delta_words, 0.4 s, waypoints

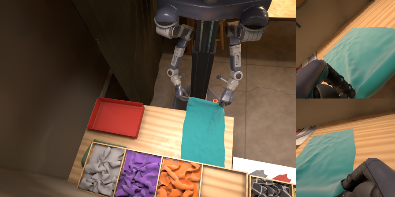R 83 1385 675, 69 65 -32, -42 -1 -91, 0, tips 13 42 125, 25 48 125, 6 50 126, -10 43 56, -22 42 51. L 314 1384 606, -13 97 -23, 44 26 86, 0, tips 15 -41 125, 24 -49 125, 6 -49 125, -10 -43 56, -22 -42 51. Base. Camera 1436, -15 88 45, 99 16 0

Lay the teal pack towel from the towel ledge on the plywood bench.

R near 1t507542477i493482491m497480487r500500500l500500500 L right 1 down 2 near 1t506460477i494518491m498517489r500501501l500500501 B500500500
